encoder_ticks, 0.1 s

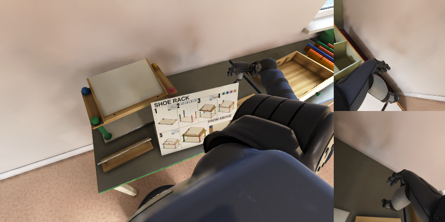R joints -29 42 49 88 53 -52 -7, 326 -703 191, 11 -7 -99, 85 -51 13, 46, tips 15 16 124, 24 77 125, 6 77 125, -10 40 66, -21 39 59. L joints 61 107 -106 122 -50 -43 139, 421 520 308, 62 17 -77, -74 -20 -64, 78, tips 15 -1 124, 21 -93 126, 4 -93 125, -12 -94 122, -28 -95 107. Torso joints 826. Base. Head -40 56. Camera 104 -46 765, 42 -36 -83, -64 -77 0
1715,2524,2605,3052,2656,1462,1973,46,15,16,124,24,77,125,6,77,125,-10,40,66,-21,39,59,2737,3266,844,3440,1476,1564,3627,78,15,-1,124,21,-93,126,4,-93,125,-12,-94,122,-28,-95,107,826,0,0,2048,1592,2690

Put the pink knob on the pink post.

1643,2450,2669,3122,2643,1457,1987,46,15,16,124,24,76,125,6,77,125,-10,40,66,-21,39,60,2737,3265,844,3440,1476,1564,3627,77,15,-1,124,21,-93,126,4,-93,125,-12,-93,121,-28,-95,107,826,0,0,2048,1592,2690
